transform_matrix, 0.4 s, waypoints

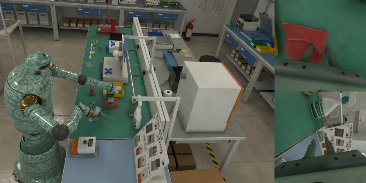R 578 -198 969, 87 0 -50, 50 -2 87, 30. L 618 134 822, 5 6 -100, -1 -100 -6, 46. Base. Camera 538 -1417 2107, 15 80 -58, 99 -12 9
right matrix: 0.007 0.497 0.868 0.578 1.000 -0.016 0.001 -0.198 0.015 0.867 -0.497 0.969; gripper: 0.030
left matrix: 0.999 -0.009 0.053 0.618 -0.012 -0.998 0.060 0.134 0.052 -0.060 -0.997 0.822; gripper: 0.046
base: 0.000 0.000 0.000

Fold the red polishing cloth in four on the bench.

left matrix: 0.999 -0.009 0.054 0.618 -0.012 -0.998 0.060 0.135 0.053 -0.061 -0.997 0.814
